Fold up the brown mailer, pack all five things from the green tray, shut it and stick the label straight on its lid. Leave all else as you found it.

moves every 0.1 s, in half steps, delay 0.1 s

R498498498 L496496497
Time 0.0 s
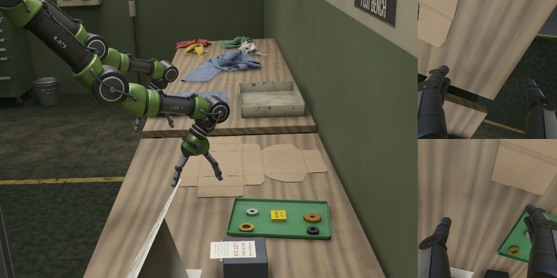C521 R480682640500600500595500532126t500425646i512574647m488574647e422596615 L432682776500600500405500468126t500575645i512426647m488426647e385590735

hold
hold
L498498498
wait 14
R500496500501504496500t500501500i500499500m500499500 L500494498503496496500t500499500i500501500m500501500
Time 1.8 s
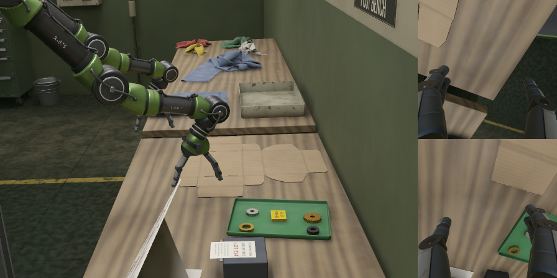C521 R480682640500600500595500532126t500425646i512574647m488574647e422595615 L432683776500600500405500468126t500575645i512426647m488426647e385590735

R514486502504520484500t500509500i500491500m500491500 L521488497508482485500t500491500i500509500m500509500
R529472506508538469500t500512500i500488500m500488500 L543478494516464472500t500488500i500512500m500512500
R539458508514554458500t500511500i500489500m500489500 L558466490522448461500t500489500i500511500m500511500
R539448508519562454500t500510499i500490499m500490499 L563456487523442455500t500489500i500511500m500511500
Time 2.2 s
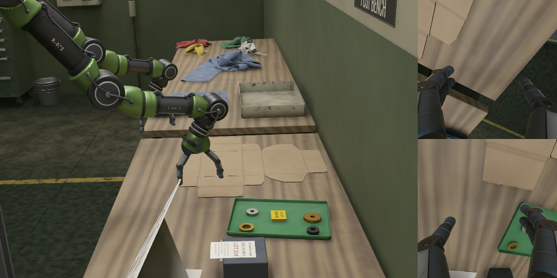C521 R483680641510599502598490520111t500435646i512563647m488563647e418598613 L437681776508599506410510458112t500565646i512436647m488436647e382593733

R534436505522566457500t500511500i500489500m500489500 L557448482517438454500t500489500i500511500m500511500
R526428504524568461500t500511500i500489500m500489500 L554438477513438453500t500489500i500511500m500511500
R516416502527568465500t500512500i500488500m500488500 L545428470505436452500t500489500i500511500m500511500
R504408501533568468500t500511497i500489496m500489496 L538418461501436452500t500489497i500511496m500511496
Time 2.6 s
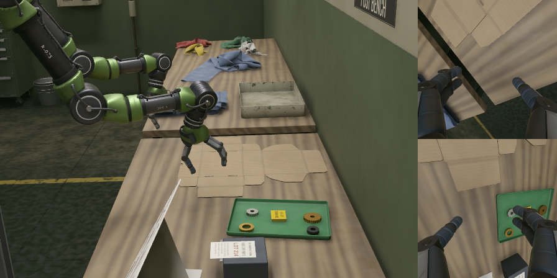C521 R489670642534594504592467481086t500448646i512551647m488551647e407606607 L447672773528593522435535433087t500553646i512449647m488449647e373602725

R490396499536568473500t500511492i500489491m500489491 L525408451493436452500t500489493i500511492m500511492
R479388495542566476500t500513486i500487485m500487485 L514396441486438454500t500488487i500513486m500513486
R464378495545564480500t500512487i500488488m500488488 L502386430478440454500t500488486i500512487m500512487
R452370495549562485500t500506496i500499500m500499500 L492380418472442456500t500493494i500503498m500503498
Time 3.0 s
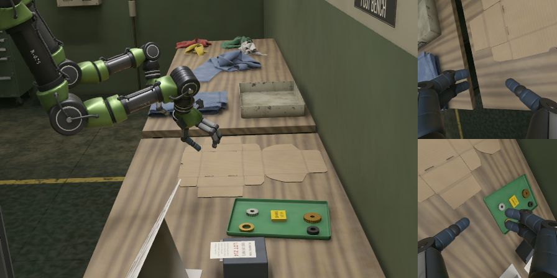C521 R489653642550586506572462442054t500463636i512534635m488534635e394611601 L452657766541585532474545414055t500538637i512465636m488465636e362609717

R438364495554558490500t500507498i500496499m500496499 L480378410466448457500t500495498i500503499m500503499
R426360497555554494500t500503497i500498497m500498497 L471378405463454460500t500499498i500502498m500502498
R418358496557550496500t500501497i500498495m500498495 L464378402461462464500t500498497
R417366498555544498500t500500498i500499498m500499498 L456382399460468468500
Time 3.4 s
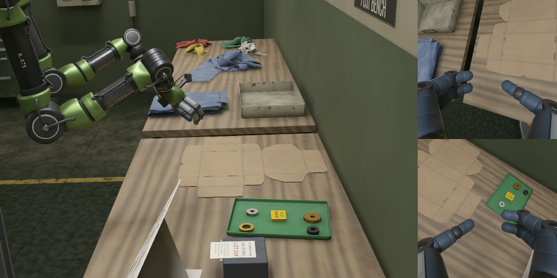C521 R479631642558580513546480413041t500471631i512530632m488530632e380615596 L449637752551580531510530405044t500531631i512470632m488470632e350613708

R437404499540530500500i500499499m500499499 L454388400460472472500t500495498i500504498m500504498
R464448499 L455398407461478476500t500499500i500501500m500501500
L465426432470486484500
R498496500 L480456459483492490500i500499500m500499500
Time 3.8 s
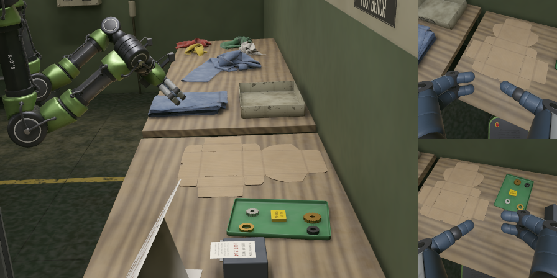C521 R470616642561577520531500405041t500470630i512529630m488529630e369615593 L442619736559577522528506404039t500529629i512472631m488472631e340615701

L490482482493496495500
hold
hold
hold
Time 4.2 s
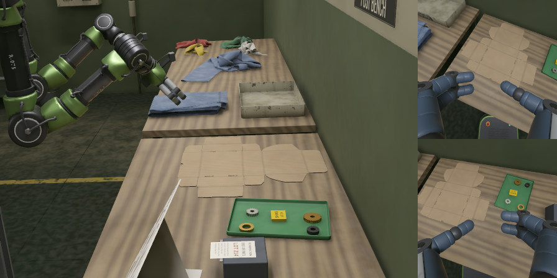C521 R470616642561577520530500405041t500470630i512529630m488529630e369615593 L441616732561576520531500405041t500529630i512471630m488472630e337615699

hold
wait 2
R496498497 L498498500
hold
hold
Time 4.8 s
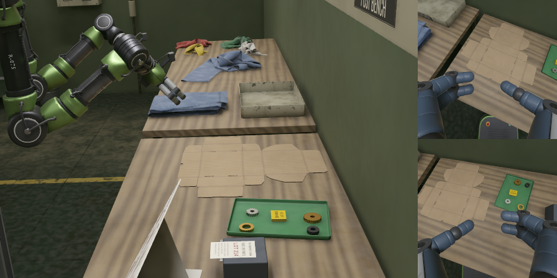C521 R470616642561577520531500405041t500470630i512529630m488529630e369615593 L441616732561576520531500405041t500529630i512471630m488471630e336615699

hold
hold
hold
B503505497
B508512492
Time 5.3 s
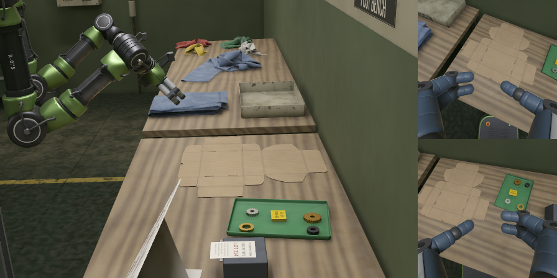C521 R470616642561577520531500405041t500470630i512529630m488529630e369615593 L441615732561576520531500405041t500529630i512471630m488471630e336615699

B514522486
B520530480
B525539475
B530545471
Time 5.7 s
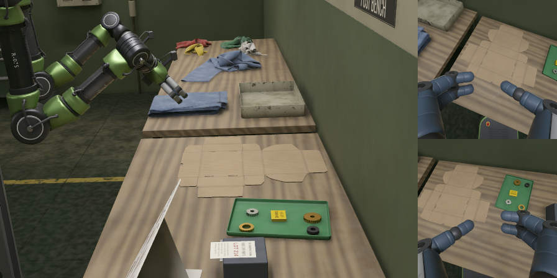C521 R472615646562577517526500403041t500470630i512529630m488529630e370615601 L448615738562576517526500404041t500529630i512471630m488471630e341615708

B533551467
B537555464
B538557462
B540558462
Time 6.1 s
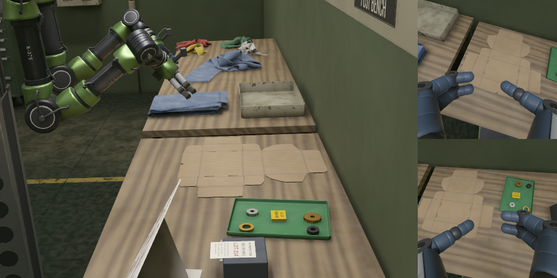C521 R480616658563577511517500401041t500470630i512529630m488529630e373615621 L464615751564576511517500401041t500529630i512471630m488471630e354615731

B539558462
B538557463
B536554464
R496498497 B533550467
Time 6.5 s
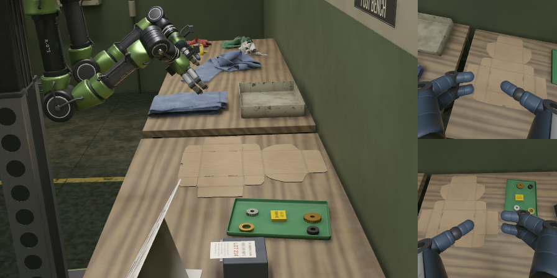C521 R490616669564577504506500400041t500470630i512529630m488529630e379615644 L484616764564576504506500400041t500529630i512471630m488471630e373615755

B529544471
B524537476
B519529482
B513520487
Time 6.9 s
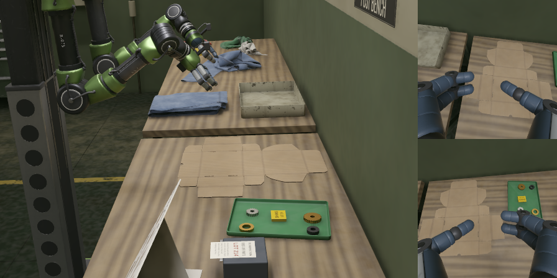C521 R497616677564577498498500400041t500470630i512529630m488529630e385615662 L499616772564576499498500400041t500529630i512471630m488471630e388615773

B507511493
hold
hold
hold
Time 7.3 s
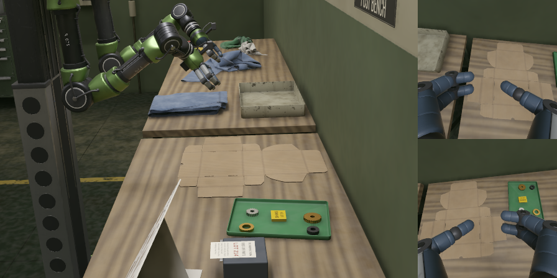C521 R499616678564577497496500400041t500470630i512529630m488529630e387615667 L503616773564576498496500400041t500529630i512471630m488471630e393615778

hold
hold
hold
hold
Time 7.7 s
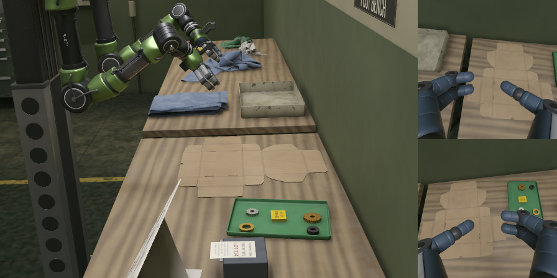C521 R499616678564577498496500400041t500470630i512529630m488529630e388615667 L502616773565576498496500400041t500529630i512471630m488471630e393615778

hold
hold
hold
R498506500e502508500 L498506500e502508500
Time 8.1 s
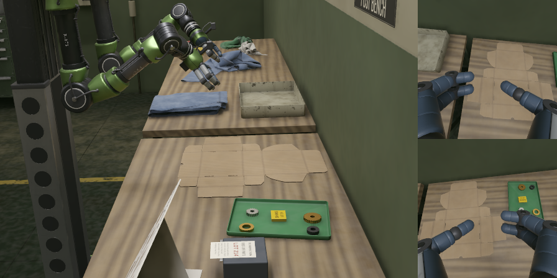C521 R499616678564577498496500400041t500470630i512529630m488529630e388615667 L502615773565576498496500400041t500529630i512471630m488471630e393615778

R500520500e502520500 L500520500e502520500
R500536500e502536500 L500536500e502536500
R498552500e498548500 L498552500e498548500
R498562500e496554501 L498562500e496554499
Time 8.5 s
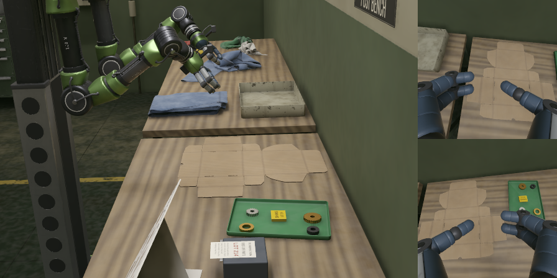C521 R499619678564577498496500400041t500470630i512529630m488529630e388618667 L503619773564576498496500400041t500529630i512471630m488471630e393618778

R496566499e494556501 L496564499e494556499
R496560499e498556500 L498560500e498556500
R498556500e500556500 L498556500e500556500
R498552500e502556500 L498554500e502556500
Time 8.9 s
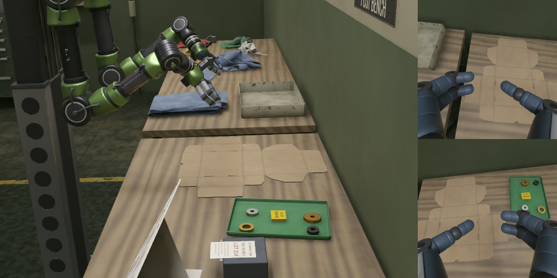C521 R499630678564577498496500400041t500470630i512529630m488529630e387627667 L503630773565576498496500400041t500529630i512471630m488471630e392627778

R498554500e502556500 L498554500e500556500
R498556500e500556500 L498554500e500556500
R498554500e500556500 L498554500e502556500
R498552500e502556500 L498552500e502556500
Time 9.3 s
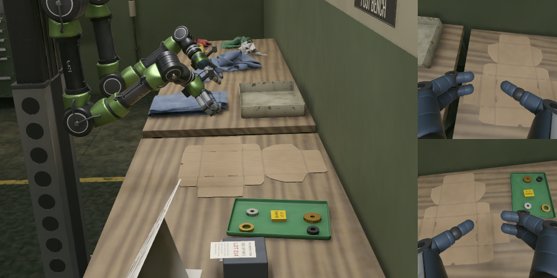C521 R499639678564577498496500400041t500470630i512529630m488529630e387636667 L503639773565576498496500400041t500529630i512471630m488471630e392636778

R498550500e504556501 L498550500e504556501
R498542500e508556499 L498542500e508556501
R498530502e508544499 L498530500e508544501
hold
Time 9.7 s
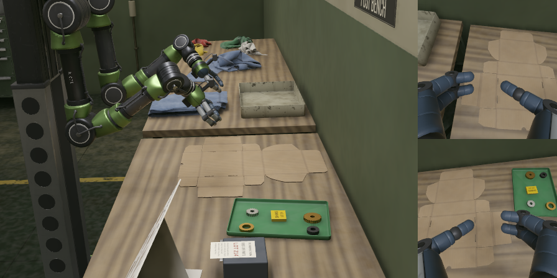C521 R499647678564577498496500400041t500470630i512529630m488529630e387645667 L503647773565576498496500400041t500529630i512471630m488471630e393645778

hold
hold
hold
R528540500503500519500t500498500i500502500m500502500 L526540500499500520500t500503500i500497500m500497500
R558582502507498539500 L557580500496502540500
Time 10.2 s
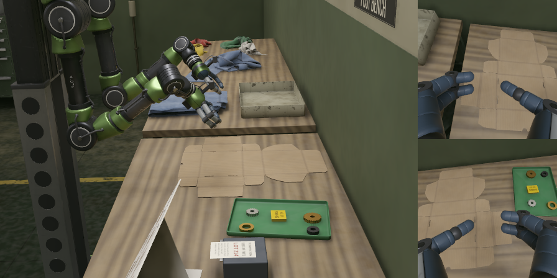C521 R499648678564577498496500400041t500470630i512529630m488529630e388648667 L503648773565576498496500400041t500529630i512471630m488471630e394648778

R585614502508498554500t500498500 L583614498496502556500i500498500m500498500
R594626503510496560500 L593626497495502560500
R592628503509496562500 L593628497495502562500
R589624503510496560500 L587624498495502560500
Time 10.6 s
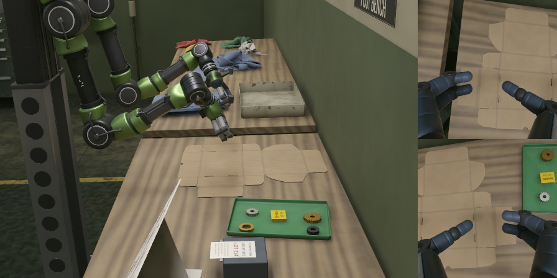C521 R510664679544590501497503400045t500468630i512531630m488531630e405646666 L513664773543590496496497400046t500532630i512469630m488469630e410646780

R578614503508498556500 L579612497494502556500
R572602502509498550500 L571604498495502550500
R556582502507498539500 L555582498496502540500
R536554501505498525500 L535554499498502526500
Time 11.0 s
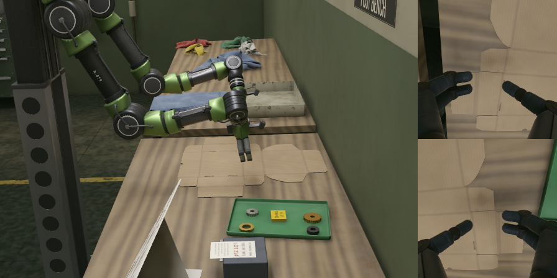C521 R523684680512599507497507400045t500468630i512531630m488531630e430637664 L527684773512599492496493400046t500532630i512469630m488469630e435636783

R516528500502500512500 L514526498500502514500
hold
L496500499
hold
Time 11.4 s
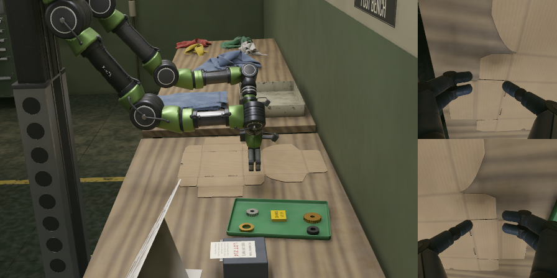C521 R528691680500600509497509400045t500468630i512531630m488531630e441631663 L531691772499600491496491400046t500532630i512469630m488469630e446629784

hold
hold
hold
R496538501 L496540497
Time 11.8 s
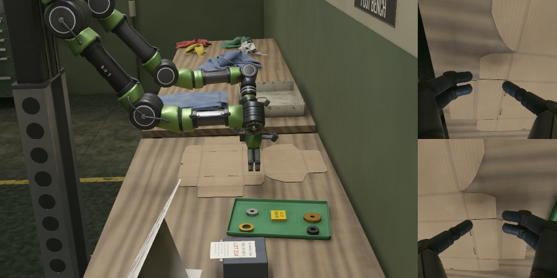C521 R528691680500600509496509400045t500468630i512531630m488531630e441631663 L531691772500600491496491400046t500532630i512469630m488469630e446629784

R492576503 L493576495
R491598505502500500500 L493598491498500500500
R495588509504500501500 L495586489496500499500
R498556516 L497556481494500499500
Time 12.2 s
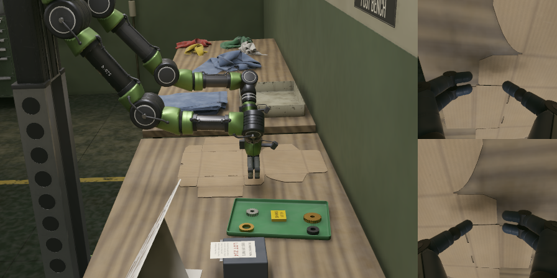C521 R527700680500600509497509400045t500468630i512531630m488531630e442630663 L531700772499600491496491400046t500532630i512469630m488469630e448628784

R497528524504500499500 L495526475494500499500
R497504522504500499500 L495506477
R495502518
R494500511i500499501m500499501 L493500489
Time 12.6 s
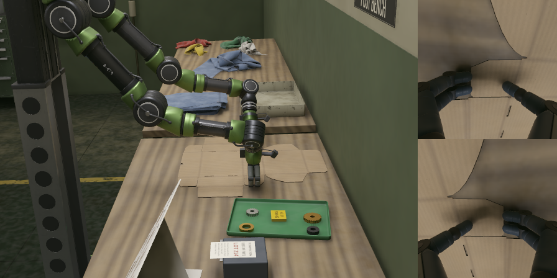C521 R528707683501599511497511401047t500468630i512532630m488532630e444629664 L531707769500599489496489401047t500532630i512468630m488468630e450626784

R497498510 L495496491
R495492505i500496501m500496501 L495492493i500504500m500504500
R495484505i500495500 L495484493
R495470507i500494500m500494500 L495470491i500505500m500505500
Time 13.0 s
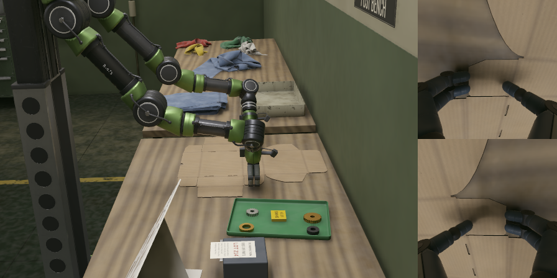C521 R528706684500599511496511401049t500468630i512535631m488535631e444629664 L531706768500599488496488401050t500532630i512465631m488465631e450626783

R496456512i500494499m500494499 L494454487i500506499m500506499
R497440522504500499500i500493499m500493499 L493440477496500499500i500507499m500507499
R497434536508500499500i500492498m500492498 L493434465492500501500i500508499m500508499
R499432552516500500500i500491498 L493434449484500502500i500509498m500509498
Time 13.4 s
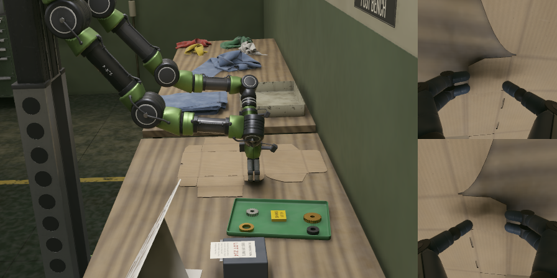C521 R528701685501599512496512401050t500468630i512535632m488535632e441630664 L531700767500599488497488401050t500532630i512465632m488465632e447628783

R499438564524500499500i500490497m500490497 L493438434475500503500i500510498m500510498
R499452577535500499500i500490497 L493454422465502503500
R500470583542498500500i500491498m500491498 L492470416457502502500i500509499m500509499
R500490587549500499500 L492490414451502503500
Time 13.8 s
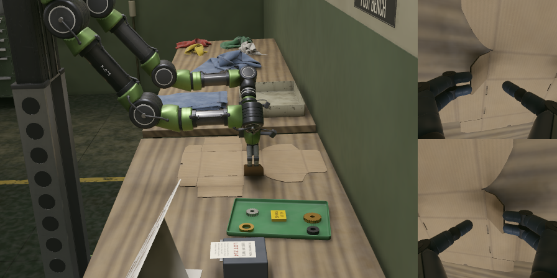C521 R528689693502598522496522403044t500468630i512529629m488530629e441631665 L530689759500598478497478402044t500532630i512471629m488471629e446629782

R501508581549500499500i500499502m500499502 L493508418451500503500i500501502m500501502
R499536564539500495500i500503503m500503503 L493536434462500499500i500497503m500497503
R498562544525500492500i500505503m500505503 L494562455475500494500i500494503m500494503
R496576526512500490500i500505503m500506502 L493574475487500490500i500494502m500494501
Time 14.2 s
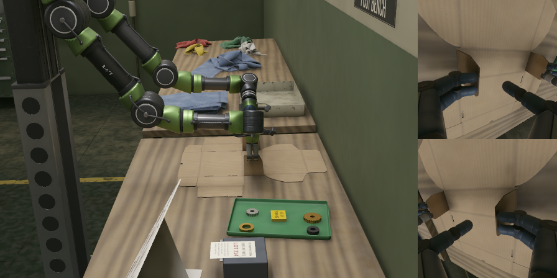C521 R529689707502589545497545411039t500468630i512524629m488524629e442630666 L530689745498589455496455411039t500532630i512476629m488476629e447629781

R492578515505500491500i500505502m500506502 L492576485i500495501m500494501
R493554507i500504501m500505501 L493556493i500496500m500495500
R496524501500500498500i500503500m500504501 L496524497m500496501
R499478492497500504500 L499478508504500503500m500496501
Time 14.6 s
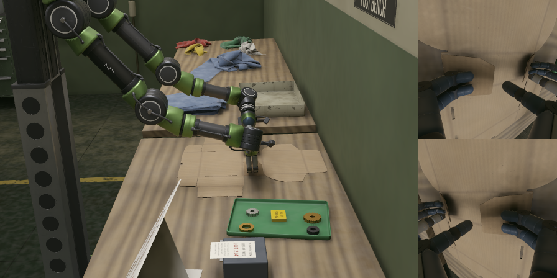C521 R528701710506586550499550413044t500468630i512530631m488530630e445628667 L529701742502586450494450414045t500532630i512470631m488470630e450626781

R497440479493500507500m500504501 L497440520507500505500
R491416464487500508500 L493416535513500506500
R481412451481500507500 L485412550519500507500
R470424439473500506500m500499500 L475422561526500504500m500501500
